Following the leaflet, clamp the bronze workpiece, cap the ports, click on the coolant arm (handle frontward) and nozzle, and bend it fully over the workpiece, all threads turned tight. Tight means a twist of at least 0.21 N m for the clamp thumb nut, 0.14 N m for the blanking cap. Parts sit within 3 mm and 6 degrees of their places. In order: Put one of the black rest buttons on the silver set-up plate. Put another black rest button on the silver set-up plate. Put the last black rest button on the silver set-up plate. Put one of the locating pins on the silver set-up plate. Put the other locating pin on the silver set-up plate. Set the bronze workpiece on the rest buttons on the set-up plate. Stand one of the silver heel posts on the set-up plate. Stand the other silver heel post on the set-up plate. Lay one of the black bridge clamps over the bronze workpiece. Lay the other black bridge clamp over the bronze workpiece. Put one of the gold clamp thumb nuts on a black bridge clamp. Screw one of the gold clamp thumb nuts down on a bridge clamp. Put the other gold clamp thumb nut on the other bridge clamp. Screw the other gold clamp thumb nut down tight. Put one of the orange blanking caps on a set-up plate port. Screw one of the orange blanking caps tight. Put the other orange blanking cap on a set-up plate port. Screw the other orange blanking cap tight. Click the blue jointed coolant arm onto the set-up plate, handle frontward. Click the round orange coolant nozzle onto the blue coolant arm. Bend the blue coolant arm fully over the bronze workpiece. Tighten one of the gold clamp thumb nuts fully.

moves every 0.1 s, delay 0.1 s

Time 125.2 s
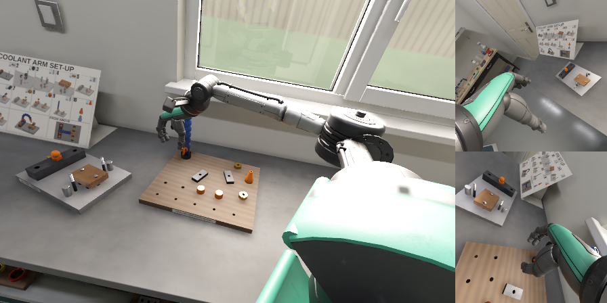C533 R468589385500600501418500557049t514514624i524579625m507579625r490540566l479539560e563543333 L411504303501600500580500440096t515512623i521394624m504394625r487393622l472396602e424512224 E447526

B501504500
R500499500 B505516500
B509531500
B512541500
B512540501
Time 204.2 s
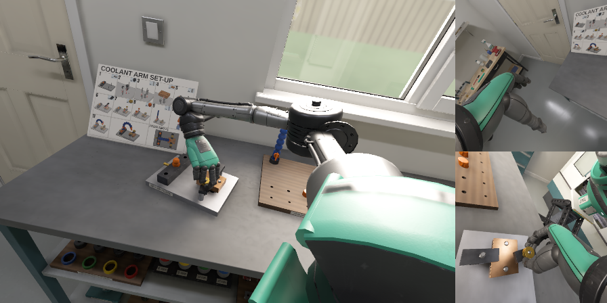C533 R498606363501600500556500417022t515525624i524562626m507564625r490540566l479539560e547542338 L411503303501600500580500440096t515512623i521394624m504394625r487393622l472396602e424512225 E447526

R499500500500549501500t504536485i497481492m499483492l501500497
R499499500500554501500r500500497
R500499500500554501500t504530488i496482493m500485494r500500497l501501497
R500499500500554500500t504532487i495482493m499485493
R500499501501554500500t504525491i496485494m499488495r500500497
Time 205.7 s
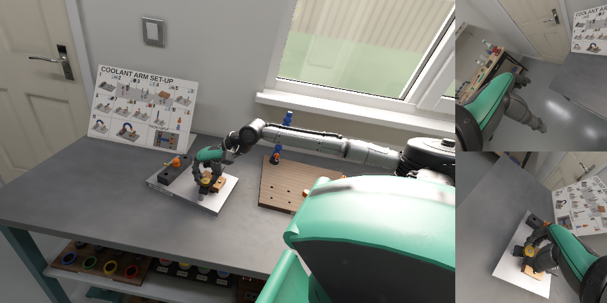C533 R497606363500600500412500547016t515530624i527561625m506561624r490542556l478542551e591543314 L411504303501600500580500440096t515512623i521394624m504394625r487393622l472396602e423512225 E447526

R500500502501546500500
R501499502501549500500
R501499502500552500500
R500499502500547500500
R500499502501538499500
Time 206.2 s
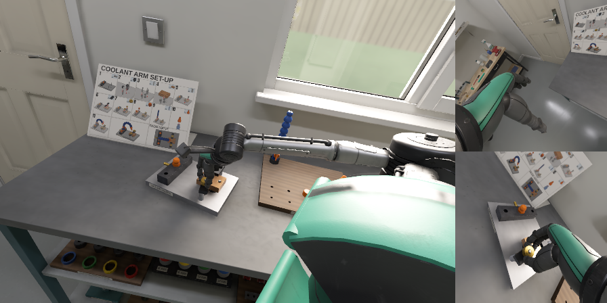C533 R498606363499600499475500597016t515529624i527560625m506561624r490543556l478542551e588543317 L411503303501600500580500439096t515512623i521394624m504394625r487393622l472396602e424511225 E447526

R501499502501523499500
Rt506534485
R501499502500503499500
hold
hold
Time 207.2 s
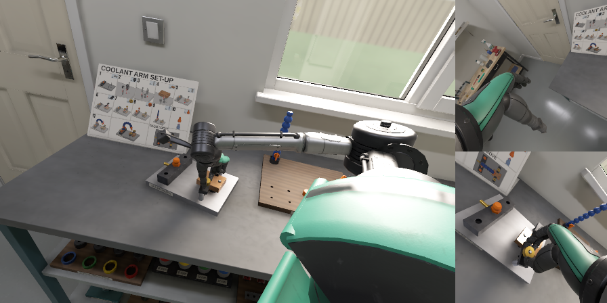C533 R498606363500600500529500596016t513529624i526559625m506561624r490543556l478542551e575544327 L411503303501600500580500440096t515512623i521394624m504394625r487393622l472396602e424511225 E447526

R501499501500508499500
hold
hold
hold
R501499501500510499500
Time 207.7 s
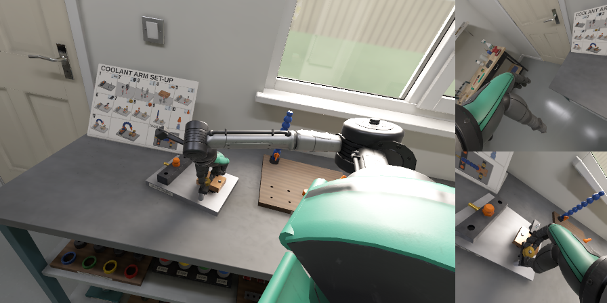C533 R498606363500600501540500592016t513529624i526559625m506561624r490543556l478542551e572544330 L411503303501600500580500440096t515512623i521394624m504394625r487393622l472396602e424511225 E447526

R501499501500521499500
R501499501499527500500t509536484i494480491m500487494e477497511
R501499501499526500500
R501499501500517499500
R501499500500508499500
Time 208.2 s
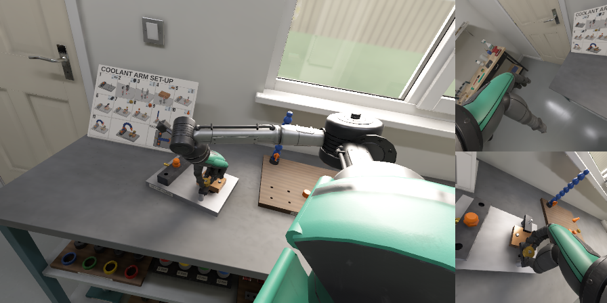C533 R498606363499600500568500573016t512529624i528557625m507561625r490543556l478542551e564544333 L411504303500600500580500440096t515512623i521394624m504394625r487393622l472396602e424512225 E447526

Rt513536484i492481491
hold
hold
R501499500499511499500
R501499500499521499500
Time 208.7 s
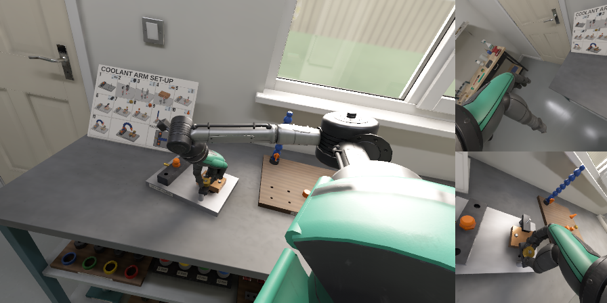C533 R498606363499600501571500570016t513529624i526559625m507561625r490543556l478542551e563544334 L411504303501600500580500440096t515512623i521394624m504394625r487393622l472396602e424512225 E447526

R501499500499527499500
R501499500499526499500t513536483
R501499500500517499500
R501499499500508500500
hold
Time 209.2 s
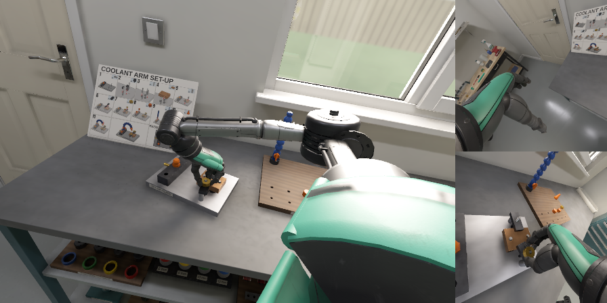C533 R498606363500600501591499540016t512529624i526559625m507562625r490543556l478542551e556545336 L411504303501600500580500440096t515512623i521394624m504394625r487393622l472396602e424512225 E447526

hold
R501499500499500499500t512528489i495483492m499489495
R500499500499499499500t504510498i498495498m500496499
R500498500499499499500t500499500i500501500m500501500
R500498500499497500500t500499500i499502500
R500499500499487500500t501499500i500502500m500502500
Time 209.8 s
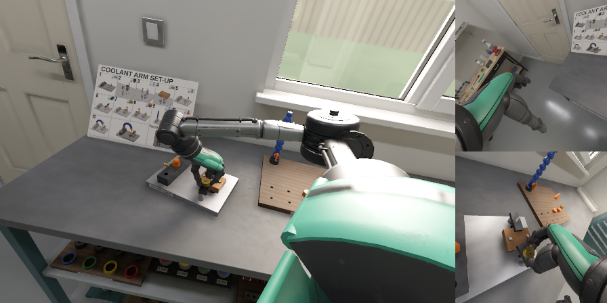C533 R498606364500600501591500541019t511527624i527559625m506563625r490543556l478542551e555545336 L411504303501600500580500440096t515512623i521394624m504394625r487393622l472396602e424512225 E447526

R500499500499475499500t501499500i500502500m500502500
R500499500500462499500t501496500i500507500m500506500r500499501l500499501
R500500500500454500500t502494500i499510500m500509500r500499502l501497503
R501500500500450500500t502496500i498508500m500507500r500498506l500499504
R501500500500449500500t502499500i498504500m500502500r500499504l500499503
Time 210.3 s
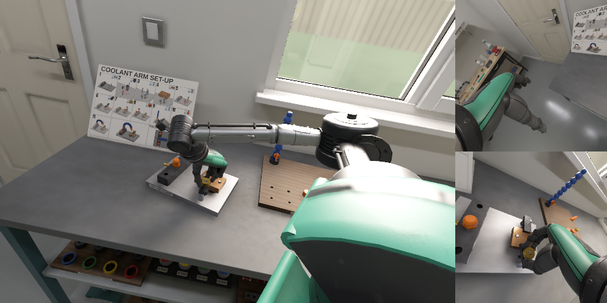C533 R497606364500600500562500579030t512523624i526567625m506569625r490542557l478541552e565544333 L411504303501600500580500440096t515512623i521394624m504394625r487393622l472396602e424512225 E447526

R501500500500448500500t501502500r500499507l500500506
R500500499500448500500t501502500i499500500r500499505e542501470 Le500499500
R501500499500448500500m500499500
R500500499500448500500
R501500500499449500500r500500501
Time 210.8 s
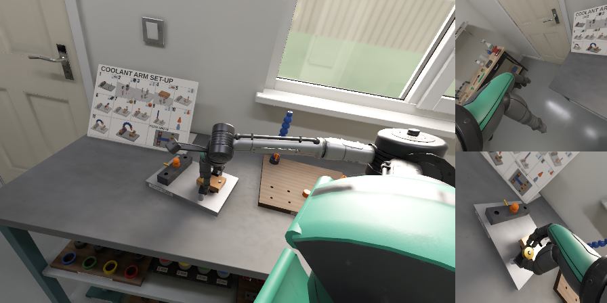C533 R497606364501600500477500597034t515522624i524571625m506571625r490540565l478539559e585544320 L411504303501600500580500440096t515512623i521394624m504394625r487393622l472396602e424511224 E447526

R500499500499450501500
R500499500499453501500
R500500500500456501500
R500500500499460501500
R500500500499465501500
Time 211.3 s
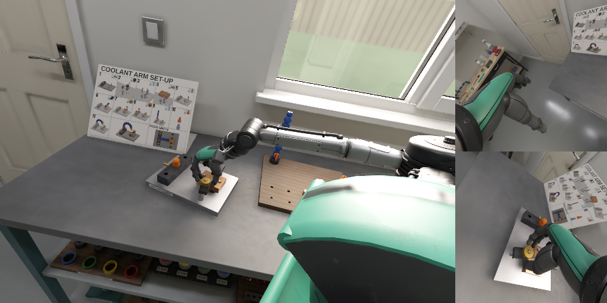C533 R497606363501600501412501547033t515523624i524571625m506571625r490540566l478539559e591542314 L411503303501600500580500440096t515512623i521394624m504394625r487393622l472396602e424511224 E447526

R499499500499475501500
R499499500499486501500
hold
R500500499500499500500
R500500499
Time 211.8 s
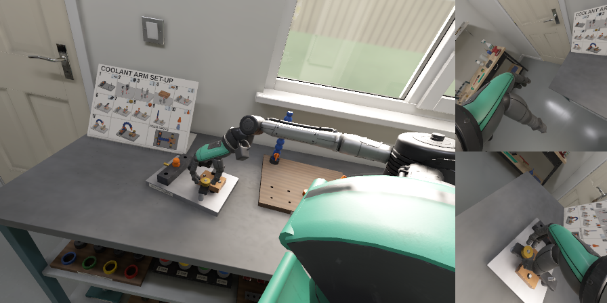C533 R497606363500600500401500512033t515523624i524571625m506571625r490540566l478539559e589543316 L411503303501600500580500440096t515512623i521394624m504394625r487393622l472396602e424511224 E447526

hold
hold
hold
R500499499t500504500i500495500m500495500
R501499498501501500500
R501500497501502500500t500504500i500495500m500495500
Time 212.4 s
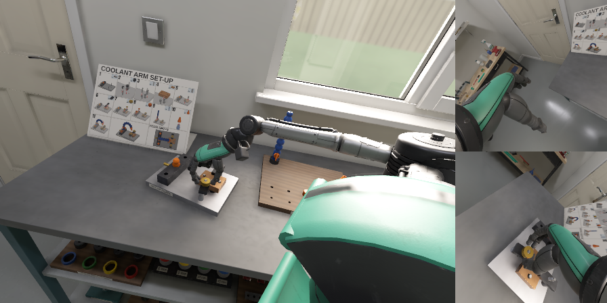C533 R497606363500600500401500512029t515524624i524568625m506569625r490540566l478539559e589543316 L411503303501600500580500440096t515512623i521394624m504394625r487393622l472396602e424511224 E447526

Rt500504500i500495500m500495500
R500500499500502501500t500504500i500495500m500495500
R500500499500503501500t500499500i500494500m500499500
R501500499500509500500t501512497i499494498m500495498r500500499
R501500499500516500500t503526491i498489496m499489495r500500497l501500498
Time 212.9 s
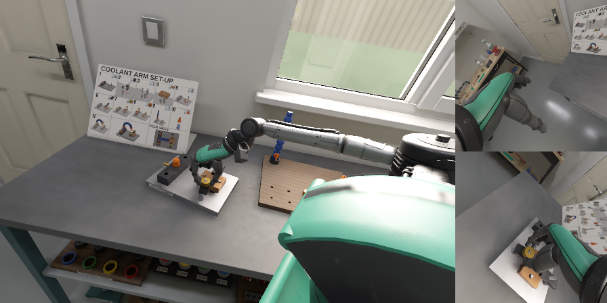C533 R497606362499600501401499516022t515526625i524563626m506564626r490540566l478539559e590542315 L411503303501600500580500440096t515512623i521394624m504394625r487393622l472396602e424511224 E447526

R501500500500524500500t505536484i497484493m499483491
R500499500500528500500t505529489i497486495m499486494r500500497l501500497e506498494
R500499501500527500500t507531488i497484494m499483493r500500497
R500499501500522501500t510533486i496482493m499481492l500500498
R501499501500513500500t512534485r500500497l500500498
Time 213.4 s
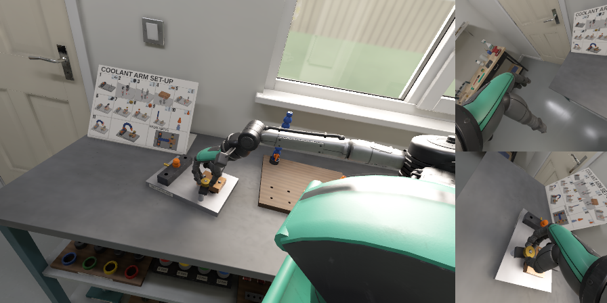C533 R497606363500600501416499554017t509530623i525561625m506563625r490540562l479540556e592542313 L411504303501600500580500440096t515512623i521394624m504394625r487393622l472396602e423512224 E447526

Rr500500497l500500498
Rt514534485l500501498
Rt515534485r500501497l500501498
hold
R501499500500505500500
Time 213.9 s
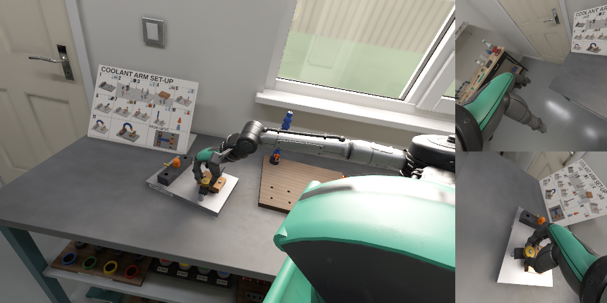C533 R497606363500600501420499560017t509530623i524561625m507563625r491541558l479541553e592541313 L411504303501600500580500440096t515512623i521394624m504394625r487393622l472396602e424512224 E447526

R501499500500513500500t516535484m498482491r499501499l500501499
R501499500500520500500
R501499501500522500500
R501499501500518501500t517535484r500501499
R500499500500510500500
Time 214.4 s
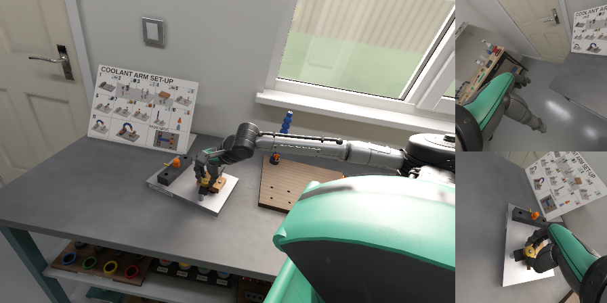C533 R497606363500600501438499578016t509530623i524561625m505562625r490542557l478542552e591541314 L411504303501600500580500440096t515512623i521394624m504394625r487393622l472396602e424512224 E447526

Ri496481492m501485493r500501499l500500499
R499499499500501500500
hold
hold
R498499498500511500500
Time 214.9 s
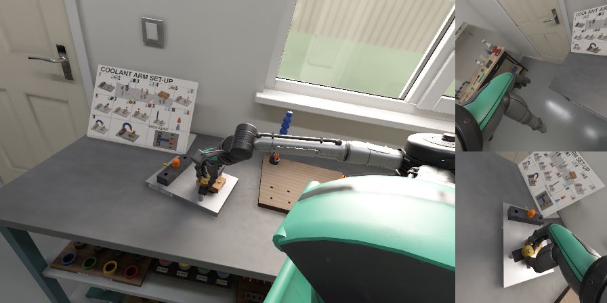C533 R498606363499600501442499581016t512531623i524563625m506560624r490543556l478542551e591541314 L411504303500600500580500440096t515512623i521394624m504394625r487393622l472396602e423512224 E447526

R498499498500521500500t516534484i496478491m499487494
R498499498500527500500
R498499498500526501500t518535483
R498498499500518501500
hold
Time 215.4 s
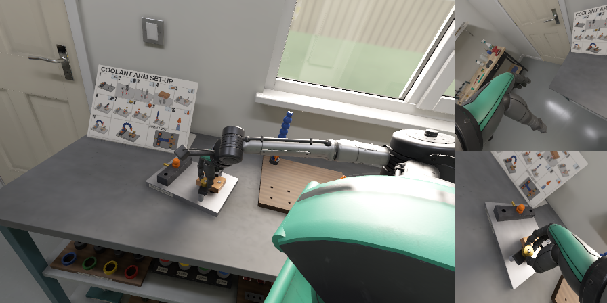C533 R498606363499600501473498596014t509531623i526563625m505559624r490543556l478542551e587542318 L411504303500600500580500440096t515512623i521394624m504394625r487393622l472396602e423512224 E447526

Rt521534483i494478490m501489494
hold
hold
R496498498499509500500
R494499497499517500500t517534484m499493497
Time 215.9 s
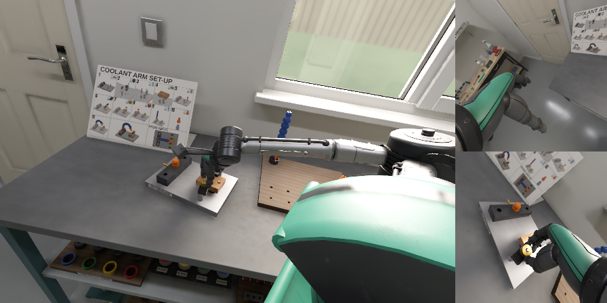C533 R498606363500600501477498597013t513531623i523563625m506556622r490543556l478542551e586542318 L411504303500600500580500440096t515512623i521394624m504394625r487393622l472396602e423512224 E447526

R493499497500521501500i497476490m499497499
R493498498500520501500t517533484m500502502
R493498499500513500500
hold
hold
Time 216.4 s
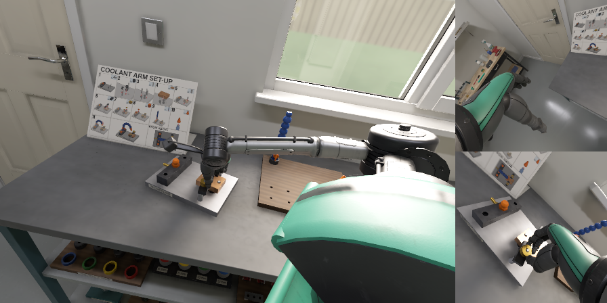C533 R499606363500600502506498600010t510533623i523564625m506552621r490543556l478542551e580543323 L411504303500600500580500440096t515512623i521394624m504394625r487393622l472396602e423512224 E447526

R494499499
hold
R493499499499505501500
R493499499499513501500t520533484i497475489
R493499499499519501500
R492498499500521501500t508530486i500481493m500494496
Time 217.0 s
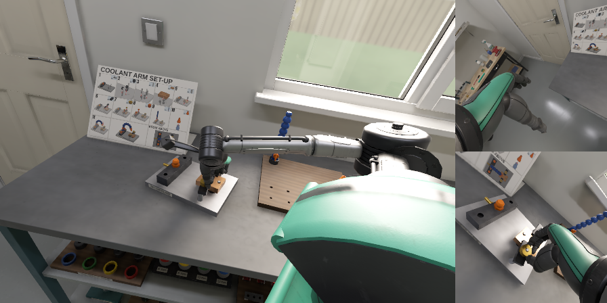C533 R499607363500600501517499598008t511535622i519563625m506553622r490543556l478542551e578543325 L411503303500600500580500440096t515512623i521394624m504394625r487393622l472396602e423512225 E447526

R491498501500516501500
R491498501500508501500
Rt511525489i499480493m499492497
hold
hold
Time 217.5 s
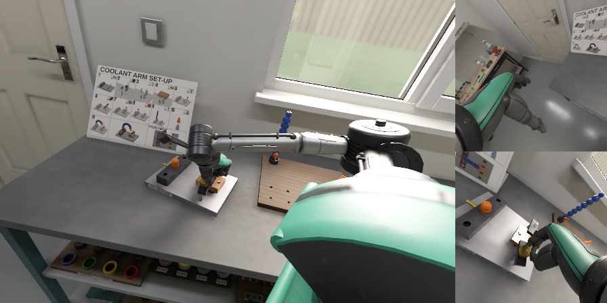C533 R499606363500600502536499593000t507545619i523560625m506552621r490543556l478542551e573544328 L411503303500600500580500440096t515512623i521394624m504394625r487393622l472396602e423512224 E447526

Rt511521491i497481493m500490496
R490498499499497501500t510510496i498489496m500498498r500499502l500499501
Rt509489503i500506499m501512501r500498506l501498506
R490499499500496501500t506474504i501517500m500520502r500497507l501498505
R491499499t507471504i501518500m500521503r500499508l501499507
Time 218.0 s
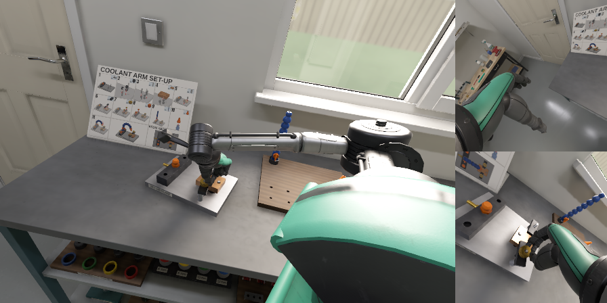C533 R499606363500600501536499593004t505542620i523562625m506559623r490541559l478540554e573544328 L411504303500600500580500440096t515512623i521394624m504394625r487393622l472396602e423512224 E447526

R493498498499497500500t510471503i500515500m500515501
R498492499t507487501i500505500m500507500
R502484499t503498500
R511479500500502500500t501503500
R520480501500506500500t499504500i500499500
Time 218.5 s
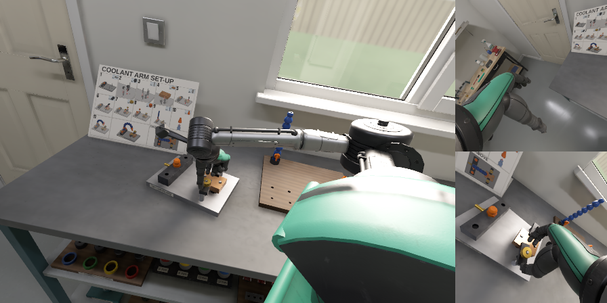C533 R498602363500600501533499595050t516513624i524579625m506578625r490540566l479539559e574544328 L411504303501600500580500440096t515512623i521394624m504394625r487393622l472396602e423512224 E447526

R533487503500511500500
R545495504500515500500e528500480
R553501505500517500500e530502476
R556504505500518500500e530503473
R556504505500519500500
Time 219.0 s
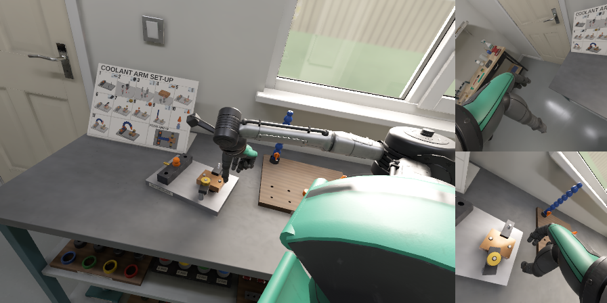C533 R518597365499600501553499585047t515516624i524578625m506578625r490540566l479539559e585543320 L411503303501600500580500439096t515512623i521394624m504394625r487393622l472396602e424512224 E447526

R557506505499519500500
R556505505500519500500
R556504505500518500500
R557504505500519499500
R557504505500519499500
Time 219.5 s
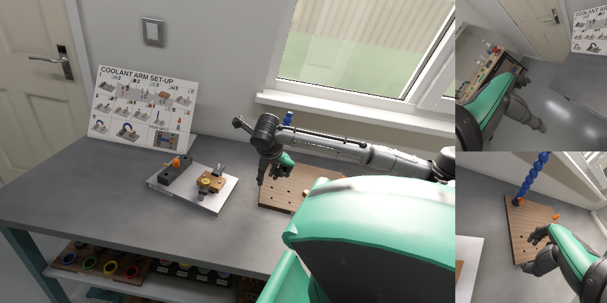C533 R547601367499600501578500563047t515516624i524578625m506578625r490540566l479539559e598543306 L411504303501600500580500440096t515512623i521394624m504394625r487393622l472396602e423512224 E447526

R557505505500519500500e511501479
R556505505500518500500e510503480
R556505505500518500500
R556504505500519500500
R557504505500519500500
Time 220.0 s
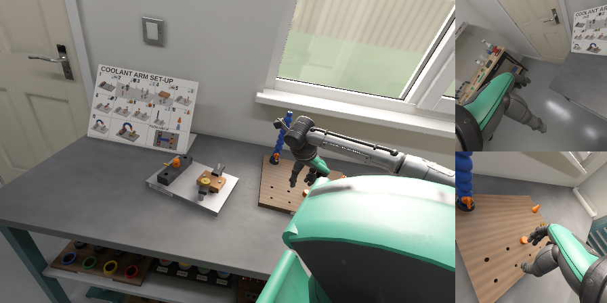C533 R575603370499600501594501535047t515516624i524578625m506578625r490540566l479539559e603542295 L411504303501600500580500440096t515512623i521394624m504394625r487393622l472396602e424512224 E447526

R556504505500519499500
R556504505500518499500e502503495
R556505505500518499500
R554505505500518500500
R550504505501517500500
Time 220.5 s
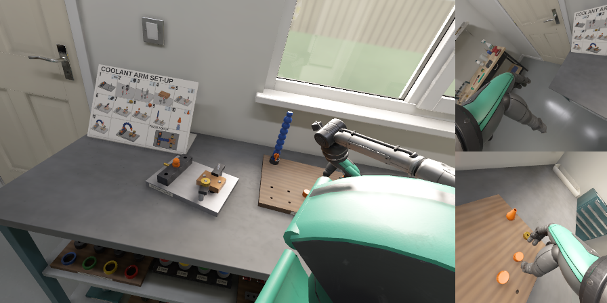C533 R604606373499600500600501502047t515516624i524578625m506578625r490540566l479539559e605543292 L411504303501600500580500440096t515512623i521394624m504394625r487393622l472396602e423512224 E447526

R539502504501513500500
R527501502500509499500
R513501501
R505500500500502499500
R501500500
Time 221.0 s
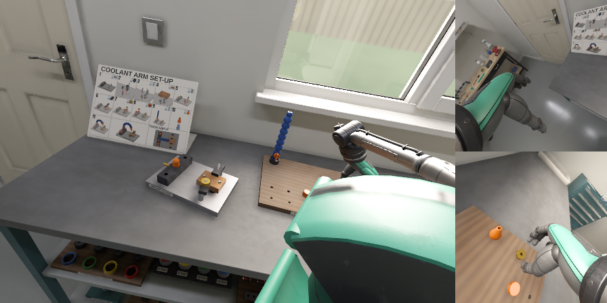C533 R619607374499600501599501485047t515516624i524578625m506578625r490540566l479539559e604543294 L411504303501600500580500440096t515512623i521394624m504394625r487393622l472396602e423512224 E447526

hold
hold
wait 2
R500505500t500505500i500495500m500496500
R501510500499500500500
R501515501i500495500m500496500
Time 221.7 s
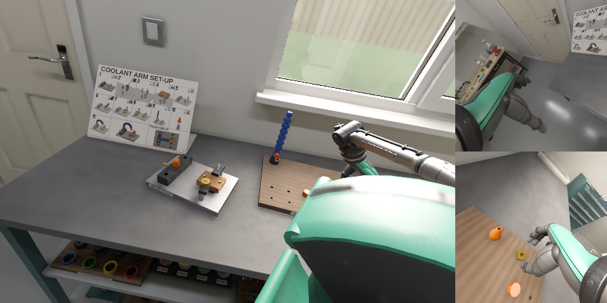C533 R619608374500600501599500485046t515516624i524577625m506577625r490540566l479539559e604543295 L411504303501600500580500440096t515512623i521394624m504394625r487393622l472396602e424512224 E447526

R500517501t500504500i500495500m500496500
R500516501i500495500m500496500
R500512500t500503500i500495500m500496500
R500508499t500504500i500495500m500496500
R500506499t500504500i500495500m500496500
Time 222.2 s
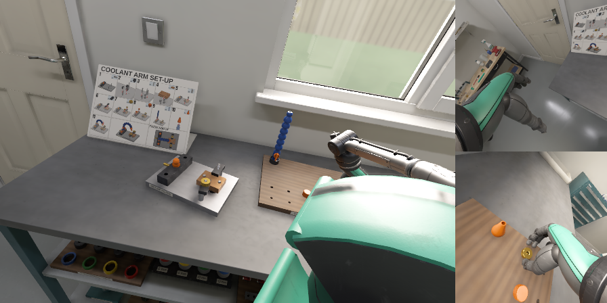C533 R619615375500600500599500485032t515522624i524569625m506571625r490540566l479539559e603545297 L411504303501600500580500440096t515512623i521394624m504394625r487393622l472396602e423512224 E447526

Rt500504500i500495500m500496500e500504500
Rt500504500i500495500m500496500
Rt500504500i500495500m500496500
Rt500499500i499500500m500496500
Rt500501500i499499500m500501500
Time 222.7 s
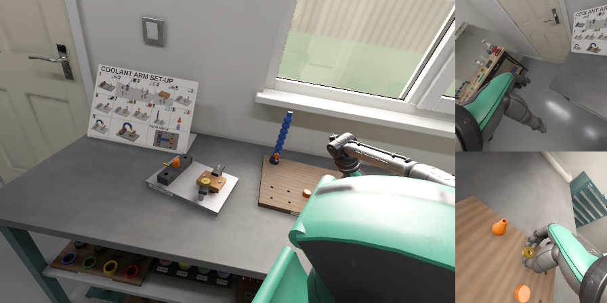C533 R619617375500600500599500485022t515527624i524562626m506565625r490540566l479539559e603546297 L411504303501600500580500440096t515512623i521394624m504394625r487393622l472396602e424512224 E447526

Rt500507498i499497499m500499499
Rt501513497i500494498m500497498r500500497l500500497
Rt501514497i499493498m500495498
Ri499493498m500494498r500500497l501500497
Rr500500497l501501498
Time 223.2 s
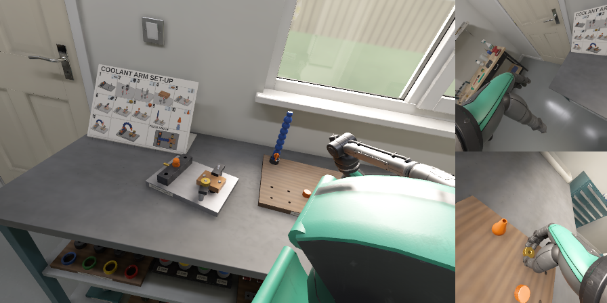C533 R619617375500600500599500485019t515529624i524562625m507565625r490540563l479539557e603546297 L411504303501600500580500440096t515512623i521394624m504394625r487393622l472396602e424512224 E447526

Ri499493498l501501498
R500494500t502513497m499494498r500500497l500500498
R500485500i499493498r500500497l500500498
R496476500500498500500l500500498
R489469501500496500500r500501497l500501498
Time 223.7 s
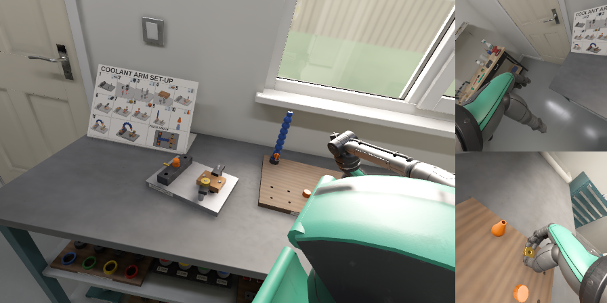C533 R619615375500600500599500484019t515529624i524561625m506564625r490540560l479540554e603545296 L411504303501600500580500440096t515512623i521394624m504394625r487393622l472396602e424512224 E447526

R477470502500492500500
R464476503500487500500
R455484504500483500500t501513496i499492498r500501499l500501499
R451488505500481500500e500500500
R449491505499481500500e498502505
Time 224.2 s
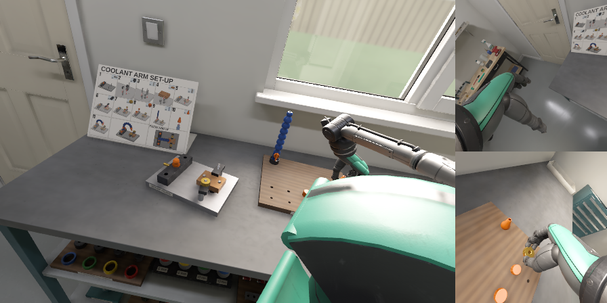C533 R606602376500600500600500502019t515529624i524561626m506564625r490541557l478541552e604542294 L411504303501600500580500440096t515512623i521394624m504394625r487393622l472396602e424512224 E447526

R448492505499481501500r499501499
R448492505500480501500
R448492504500480501500
R448491504500481500500
R448491505500481500500
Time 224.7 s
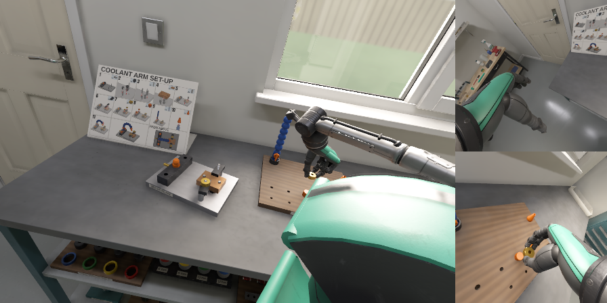C533 R580598378500600500593500536019t515529624i524561626m506564625r490542556l478542551e602542297 L411504303500600500580500440096t515512623i521394624m504394625r487393622l472396602e423512224 E447526

R448492505500480500500e491503516
R448492505500480501500
R448492504500481501500
R448491504500481501500
R448492504500481500500
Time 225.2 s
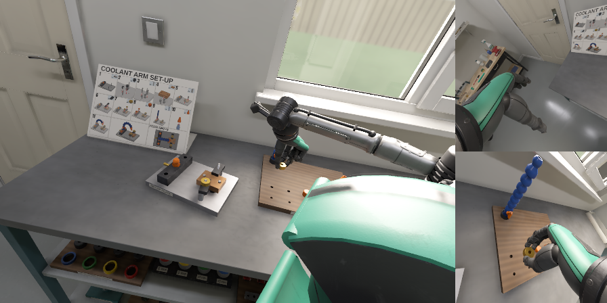C533 R554594380500600500576500565019t515529624i524561626m506564625r490542556l478542551e597542306 L411503303501600500580500440096t515512623i521394624m504394625r487393622l472396602e424511224 E447526

R448492505500480500500
R448492505500480500500
R449492504500481501500
R450494504500481501500
R452496504500482501500
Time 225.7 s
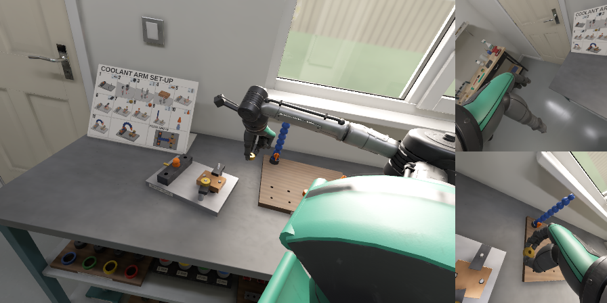C533 R527590383500600499550500587019t515529624i525561626m506564625r490542556l478542551e588541317 L411503303500600500580500440096t515512623i521394624m504394625r487393622l472396602e424511224 E447526

R457503504500484500500
R464512503500486500500
R475518502501490501500
R488520501501495501500
R497516500
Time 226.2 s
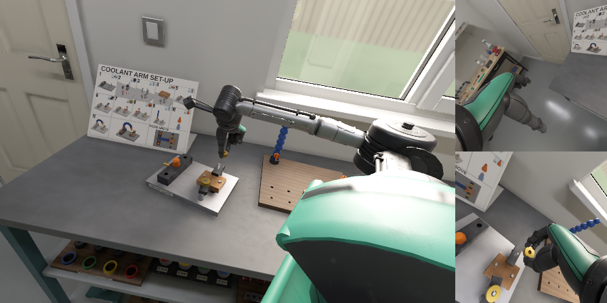C533 R507593384500600499526501597019t515529624i525561626m506564625r490542556l478542551e579542325 L411504303501600500580500440096t515512623i521394624m504394625r487393622l472396602e424511224 E447526

R500509499
hold
hold
hold
Rt502513496i498492497r500501500
hold
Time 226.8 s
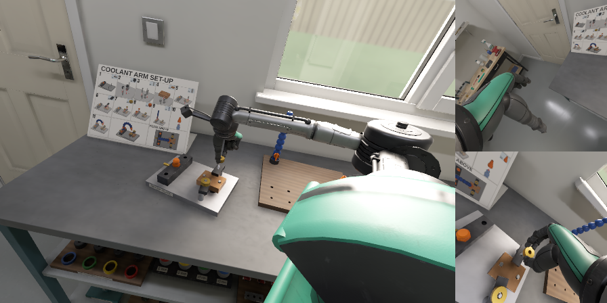C533 R506598385500600500524500597019t515529624i525561626m506564625r490542556l478542551e579543325 L411503303501600500580500440096t515512623i521394624m504394625r487393622l472396602e424511224 E447526

hold
R500502501
R500504501500500501500
R500505501
R500504501500500501500
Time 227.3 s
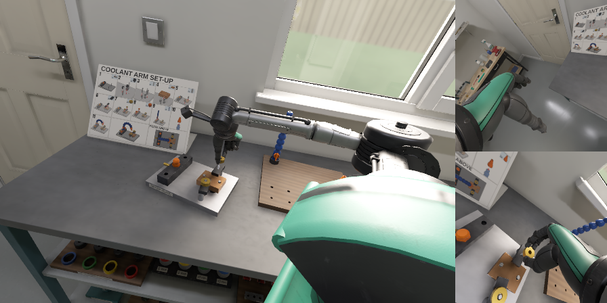C533 R506598385499600500525500597019t515529624i524561625m506564625r490543556l478542551e579543325 L411503303501600500580500440096t515512623i521394624m504394625r487393622l472396602e424511224 E447526

R500504501
R500504500
R500504500
R500504500
hold
